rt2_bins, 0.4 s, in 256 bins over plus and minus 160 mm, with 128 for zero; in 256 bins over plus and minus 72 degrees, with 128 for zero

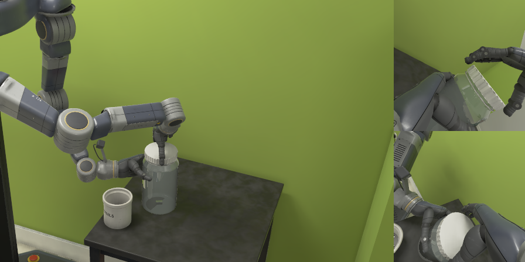R 475 152 959, 0 0 -100, -48 88 0, 96, tips 15 -22 118, 21 116 119, 4 114 121, -13 114 117, -27 108 100. L 474 152 884, 98 -17 1, -17 -98 0, 96, tips 16 10 122, 22 -113 119, 5 -112 121, -11 -113 118, -28 -110 99. Camera 1005 -1248 1934, -24 82 -51, 94 32 7

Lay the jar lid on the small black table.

0 128 129 128 128 127 101 0 128 130 128 128 128 128 128 128 128 128 128 128 128 129 127 128 128 128 128 128 128 7 128 128 128 128 128 128 128 128 128 128 128 128 128 128 128
